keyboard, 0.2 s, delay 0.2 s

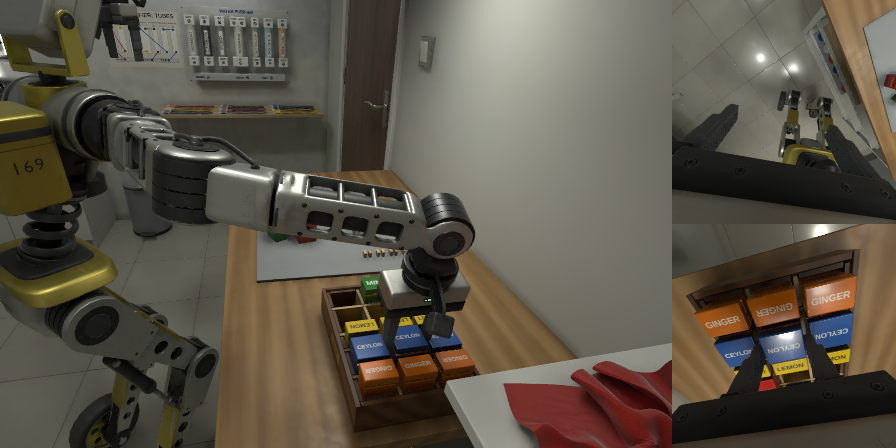R 124 408 421, -4 98 17, -98 0 -21, 49. L -569 96 1117, 0 100 0, 83 0 -55, 110. Base. Camera 507, 2 47 88, 100 -4 0

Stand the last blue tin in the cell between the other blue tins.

R> f1 z15
